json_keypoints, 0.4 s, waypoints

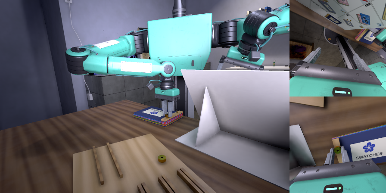R 318 -44 54, 1 0 -100, -55 -83 -1, 22. L 343 218 206, -40 -23 -89, -20 -92 33, 110. Base. Camera 1034 52 312, -94 -27 -23, -26 96 -7
{"right": {"points": [317.1, -44.6, 173.7, 330.1, -26.7, 53.8, 306.7, -62.1, 53.5]}, "left": {"points": [391.3, 245.4, 311.9, 330.3, 157.9, 226.8, 355.7, 278.1, 184.3]}, "base": [0.0, 0.0, 0.000]}

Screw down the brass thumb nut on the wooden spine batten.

{"right": {"points": [317.0, -46.0, 172.9, 331.0, -19.7, 53.1, 305.2, -71.0, 52.6]}, "left": {"points": [391.4, 244.9, 312.1, 330.3, 157.5, 226.9, 355.8, 277.7, 184.5]}}
